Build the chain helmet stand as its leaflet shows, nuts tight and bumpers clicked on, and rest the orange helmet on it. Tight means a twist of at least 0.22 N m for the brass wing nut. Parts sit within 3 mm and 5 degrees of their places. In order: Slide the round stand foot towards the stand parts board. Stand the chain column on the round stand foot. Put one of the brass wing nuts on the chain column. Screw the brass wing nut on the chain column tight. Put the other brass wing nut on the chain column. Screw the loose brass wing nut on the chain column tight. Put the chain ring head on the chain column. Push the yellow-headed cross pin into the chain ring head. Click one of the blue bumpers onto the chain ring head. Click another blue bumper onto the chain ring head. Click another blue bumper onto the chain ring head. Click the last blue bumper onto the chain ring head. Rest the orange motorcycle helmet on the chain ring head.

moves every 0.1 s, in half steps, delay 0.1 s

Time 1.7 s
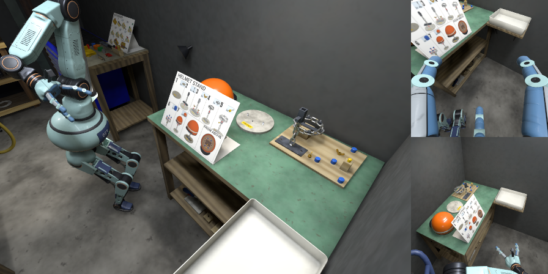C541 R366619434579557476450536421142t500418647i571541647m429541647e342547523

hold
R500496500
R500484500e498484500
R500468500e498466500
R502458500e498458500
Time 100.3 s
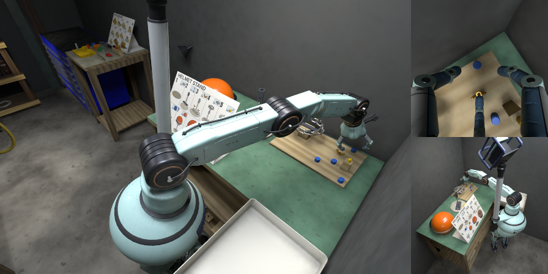C541 R664664427546588511473526407076t500454647i539523646m460523647e557598385

R501522503
R501516503
R500516500
R499514502
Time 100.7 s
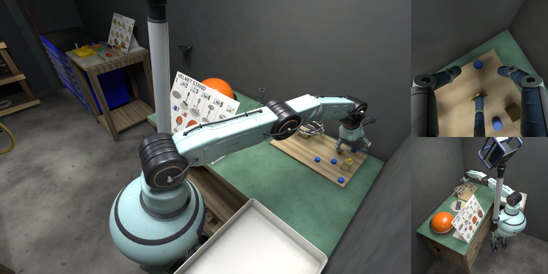C541 R664668427545588511473526407076t500454647i539523646m460523647e557602386

R491510501500496500500
R480506501500492500500
R474506500502490501500
R470504500502488501500m496502500
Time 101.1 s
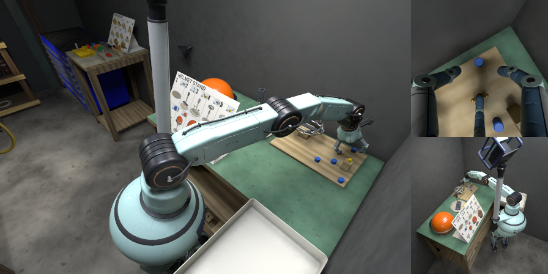C541 R662669428545588513477526406074t500454647i539523646m463521646e556592385

R467502501500488500500
R465502501500488500500m493503501
R465502501500488500500m492504501
R468502500500490500500m491504501
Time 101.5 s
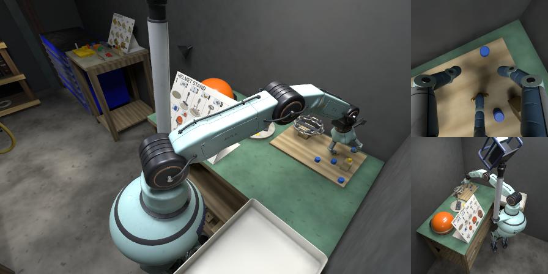C541 R654670428544588518486526405073t500454647i539523646m464521646e553581383

R469502502499488502500
R469502502499488502500m490505501
R469502502502488501500m490505501
R467502501502488501500m490505501
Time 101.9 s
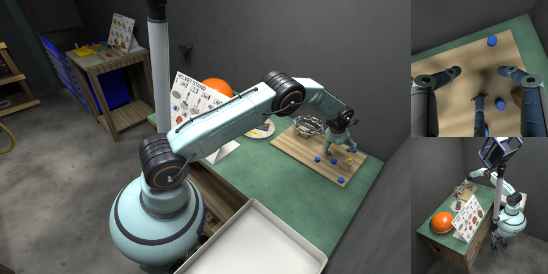C541 R647669428542588521494526404074t500454647i539523646m463522646e551573382

R474502500500492500500m489505501
R482504501499494502500
R491504501m489505501
hold
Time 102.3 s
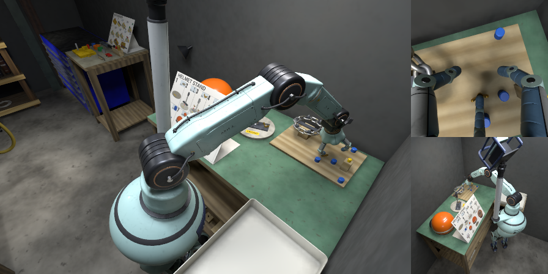C541 R642669428541588524500526403075t500454647i539523646m462523646e549570382

hold
hold
hold
hold
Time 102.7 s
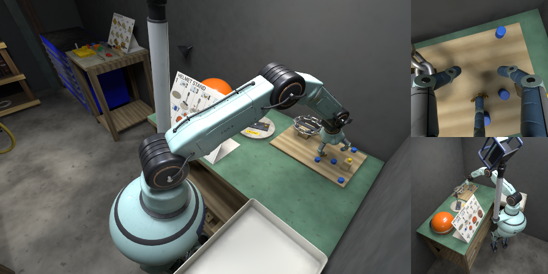C541 R642669428540589524500526403076t500454647i539523646m460523646e549569382

R499502502t500503499i498499499m495502501
R501496503t500509493i490494488m509495489
R502488501502502501500t500512488i490494488m510494489
R502480501501504503500t500512488i490494489m512493488
R500478500503512508500t500509494i499499500m503499500
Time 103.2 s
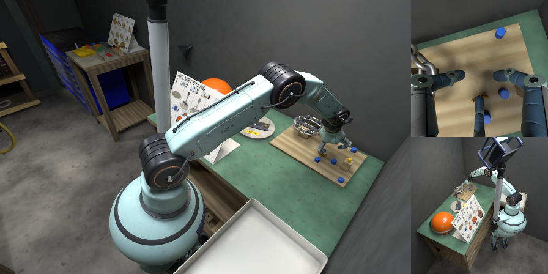C541 R642667428539589523498526404051t500467636i528516635m470517636e549568381

R500482500504518512500t500507499i491495498m510494498
R499488497505526519500t500498502i498499498m503498497
R496494498505534526500t500496499m501499496
R493502497503540529500t500499498m499501498
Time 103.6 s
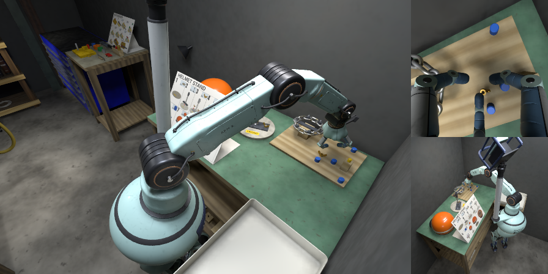C541 R641664427531593519476527407043t500469635i524514633m475514633e550571382

R489510495502544531500i495497497m505497497
R486510492502548531500t500508497i487493493m513493493
R485508489499548530500t500499500i499499500m501499500
R482510491497544527500t500499500i505503503m495503503
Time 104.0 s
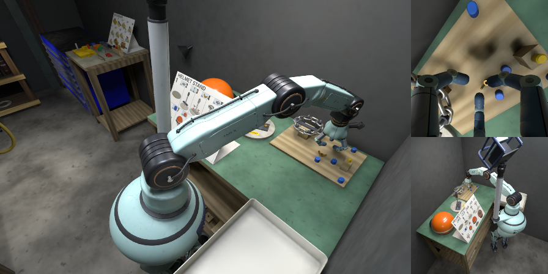C541 R638666426514598512439518423029t500473632i517510629m482510629e553580384

R482514491496538524500
R486516492496532520500
R488520493497524514500
R492522494497514507500
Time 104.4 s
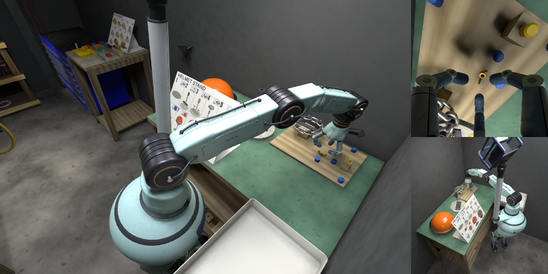C541 R634669424501600508420506440042t500471633i525514633m475514633e555589384

R496520498498506506500
R498518499
R500512500
hold
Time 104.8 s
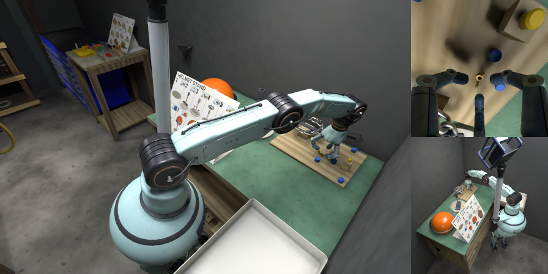C541 R634673423499600507419503442042t500470633i525514633m475514633e556594385

hold
hold
R500510500501502498500
R498518499
R497520501500502500500
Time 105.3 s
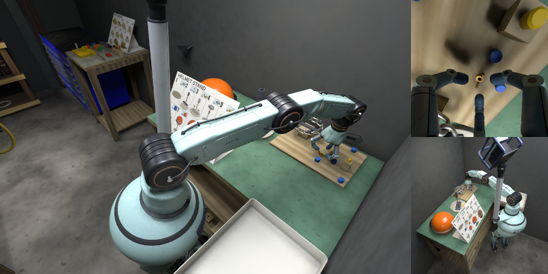C541 R634675423500600507418504443042t500470633i525514633m475514633e556593385

R497518501
R499518502
R500516500
R500514500
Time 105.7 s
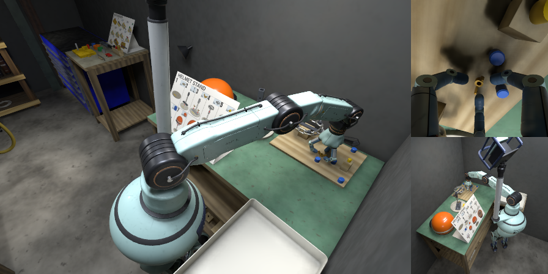C541 R633679423500600507418504443042t500471633i525514633m475514633e556595385

R500510500
hold
hold
Rt500502500i496498501m505497500
R499504502
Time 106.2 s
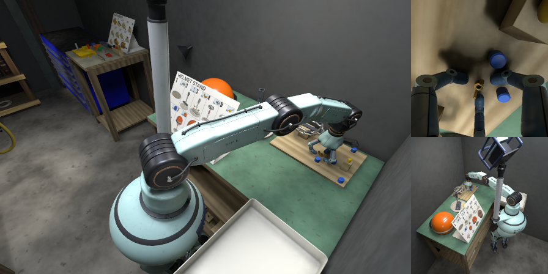C541 R633680423500600507418504443042t500471633i524514632m475514633e556596385

R499504502502500501500t500506500i496498501m505497500
Ri496498501m505497500
R500504500t500504500i496498501m505497500
Rt500503500i496497501m505497500
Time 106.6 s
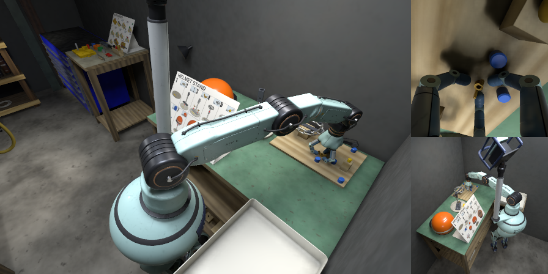C541 R633680423500600507418504443029t500476633i519512632m481511633e556596385

Rt500504500i496497501m505497500
Rt500504500i496497501m505497500
Rt500504500i496498501m505497500
Rt500504499i496498500m505497499
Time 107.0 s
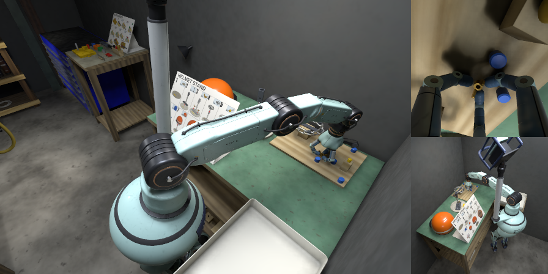C541 R633680423500600507418504443018t500480633i514508632m487507633e556596385

Rt500505499i496498500m505497499
Rt500500499i496498501m501500500
Rt500501499i498499499m503499498
Rt500503498i496497497m506497496
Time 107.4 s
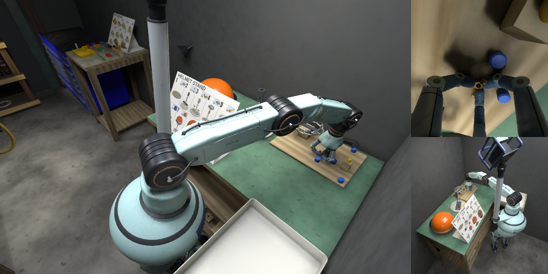C541 R633680423500600508418504443013t500482633i511507633m490506633e556596385

Rt500506497i494496495m508496494
hold
hold
R500498500m506496496
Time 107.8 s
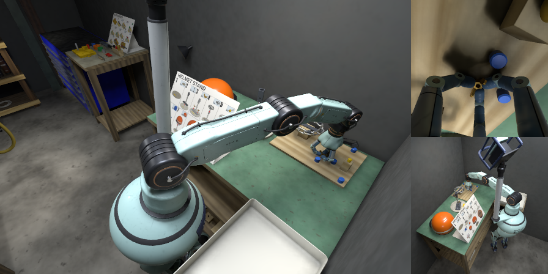C541 R633680423500600508418504443011t500483632i511507631m491505632e557596385

R499490502
R496478498i495496496
R493464497
R485444494
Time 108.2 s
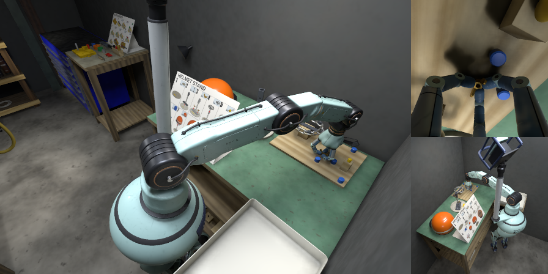C541 R633677423500600508418504443011t500483632i511507632m491505632e556591385

R476426490
R469410487
R461398484
R456390482
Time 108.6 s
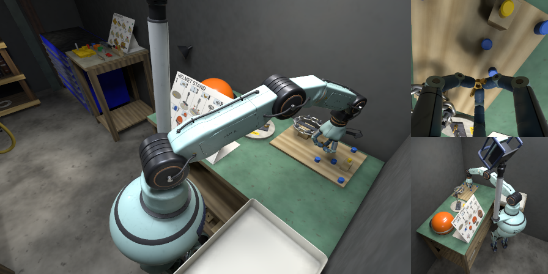C541 R627660421500600508418505443011t500483632i511506632m491505632e550570381

R452384480
R451390482499494502500
R451402486497486501500
R452412495498478499500
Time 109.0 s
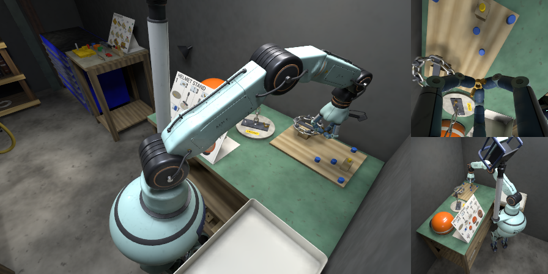C541 R617636416500600508420505441011t500483632i511506632m491505632e538550377

R454426502498472499500
R458446507498464499500
R460460512499456497500
R463474515499454497500
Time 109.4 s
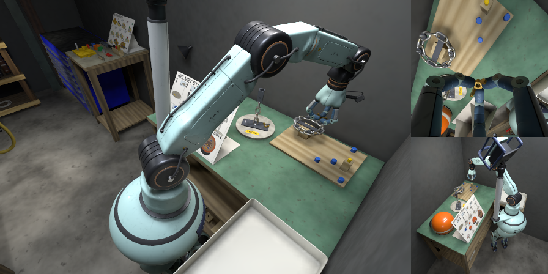C541 R607621417501600507436506423011t500483632i511506632m491505632e529540375

R466482519499452497500
R467488521499450497500t500505497m505497497
R469492522499450497500
R469496522499448497500
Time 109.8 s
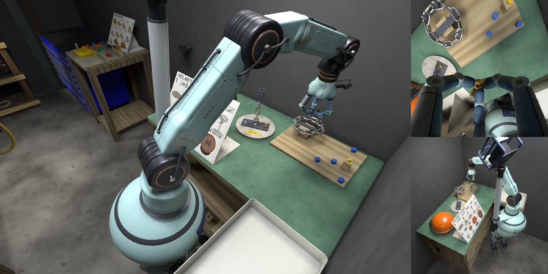C541 R599617421501600506469506405011t500483632i511506632m491505632e524536375

R470496525499446497500
R470498525497446497500
R468500526497444497500
R468500526499442497500
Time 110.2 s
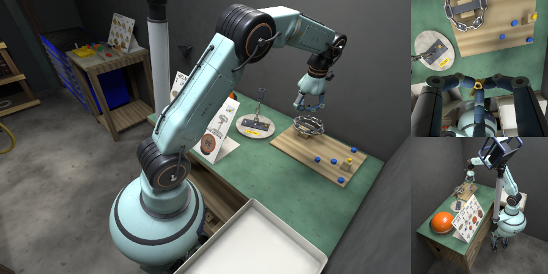C541 R592617426502600505511505401011t500483632i511506632m491505632e520534377

R468498526499440497500
R468500526498442499500
R467500527496442498500
R467500527497442497500
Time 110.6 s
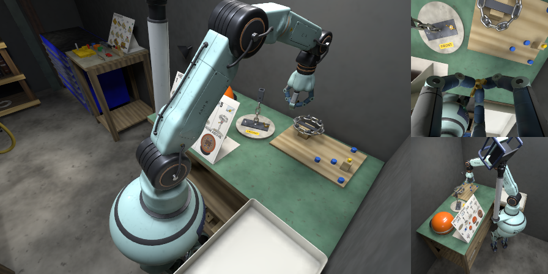C541 R585617432502600504553502415011t500483632i511506632m491505632e516532379

R467500527499440497500
R468500526498440499500
R468500526496442498500
R467500527497442497500
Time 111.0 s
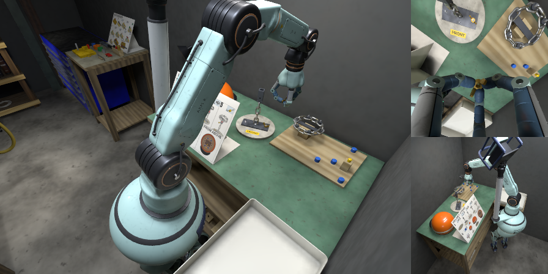C541 R577617437503600503585499448011t500483632i511506632m491505632e513531380

R468500526498442499500
R468500526498442499500
R468500526496440498500
R468498526496440498500
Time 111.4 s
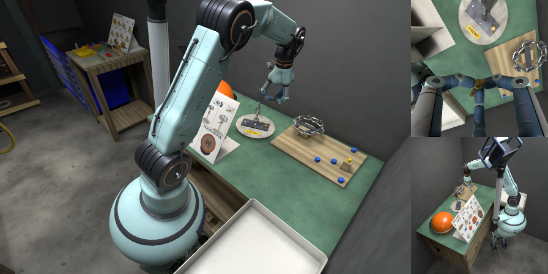C541 R570617443504600502600496491011t500483632i511506632m491505632e509530382

R467500527498442499500
R467500527498442499500
R468500526496440498500
R468500526496440500500
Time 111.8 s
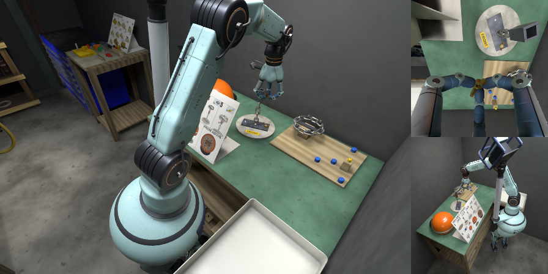C541 R563617449505600501593495536011t500483632i511506632m491505632e507529384

R468500526496442500500
R469500528496442498500
R470502526496442498500i495495496m505496496
R470504525496446500500
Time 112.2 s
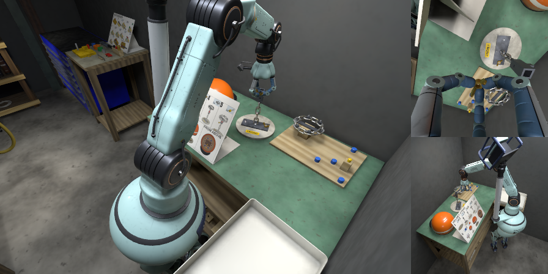C541 R555617455506600500568496574011t500483632i511506632m491505632e504529387

R472504525496448500500
R473508528496448500500
R474512526497452501500
R479518526497456501500
